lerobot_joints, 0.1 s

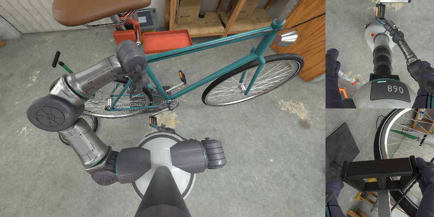R joints 3 5 135 55 137 13 24, 268 38 599, 55 70 -47, 1 55 83, 73, tips 0 -43 96, 8 42 97, -8 42 97. L joints 141 19 79 88 138 98 -22, 268 43 1129, 0 0 -100, 0 -100 0, 83, tips 0 50 96, 8 -49 97, -8 -49 97. Torso joints 289. Camera 37 -7 1503, 39 -5 -92, -12 -99 0
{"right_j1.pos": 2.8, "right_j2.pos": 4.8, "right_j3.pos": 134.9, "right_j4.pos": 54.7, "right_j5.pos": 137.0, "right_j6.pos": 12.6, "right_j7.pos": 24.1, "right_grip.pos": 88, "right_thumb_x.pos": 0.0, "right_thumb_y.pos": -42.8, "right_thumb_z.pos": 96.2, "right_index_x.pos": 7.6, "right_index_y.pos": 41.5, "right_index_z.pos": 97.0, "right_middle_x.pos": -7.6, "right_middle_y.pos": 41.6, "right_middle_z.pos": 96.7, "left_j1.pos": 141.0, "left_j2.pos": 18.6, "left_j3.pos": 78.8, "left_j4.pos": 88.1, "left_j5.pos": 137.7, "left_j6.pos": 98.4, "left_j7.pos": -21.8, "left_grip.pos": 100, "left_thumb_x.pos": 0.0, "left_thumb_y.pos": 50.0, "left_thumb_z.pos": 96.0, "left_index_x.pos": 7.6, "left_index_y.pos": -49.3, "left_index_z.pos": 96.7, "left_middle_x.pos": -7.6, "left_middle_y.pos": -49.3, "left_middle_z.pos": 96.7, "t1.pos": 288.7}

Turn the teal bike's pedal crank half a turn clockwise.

{"right_j1.pos": 2.1, "right_j2.pos": 4.2, "right_j3.pos": 136.8, "right_j4.pos": 56.1, "right_j5.pos": 139.4, "right_j6.pos": 19.5, "right_j7.pos": 25.4, "right_grip.pos": 70, "right_thumb_x.pos": 0.0, "right_thumb_y.pos": -20.6, "right_thumb_z.pos": 97.5, "right_index_x.pos": 7.6, "right_index_y.pos": 23.1, "right_index_z.pos": 98.0, "right_middle_x.pos": -7.6, "right_middle_y.pos": 23.2, "right_middle_z.pos": 98.0, "left_j1.pos": 141.0, "left_j2.pos": 18.7, "left_j3.pos": 78.7, "left_j4.pos": 88.1, "left_j5.pos": 137.7, "left_j6.pos": 98.4, "left_j7.pos": -21.9, "left_grip.pos": 100, "left_thumb_x.pos": 0.0, "left_thumb_y.pos": 50.0, "left_thumb_z.pos": 96.0, "left_index_x.pos": 7.6, "left_index_y.pos": -49.3, "left_index_z.pos": 96.7, "left_middle_x.pos": -7.6, "left_middle_y.pos": -49.3, "left_middle_z.pos": 96.7, "t1.pos": 288.6}
